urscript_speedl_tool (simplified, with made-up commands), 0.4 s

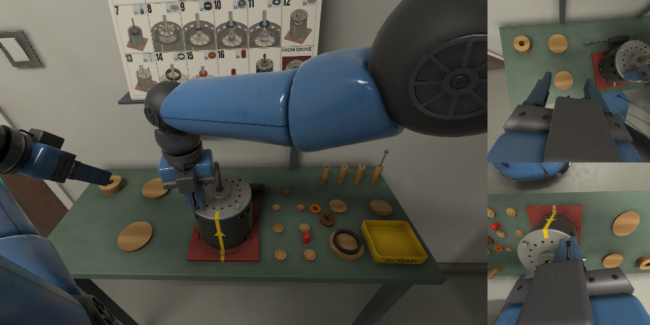R -118 372 322, 0 100 0, -99 0 -13, 9. L -322 288 333, 20 82 54, 94 0 -34, 66. Base. Camera 1314, -3 64 77, 100 5 0

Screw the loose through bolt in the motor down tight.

right: speedl(in_tool([0.000, 0.000, 0.000, 0.00, 0.00, 1.32]), a=5)
right: rq_move(255)
left: speedl(in_tool([0.000, 0.000, 0.000, 0.00, 0.00, 0.00]), a=5)
left: rq_move(77)
set_base([0.000, 0.000, 0.000])
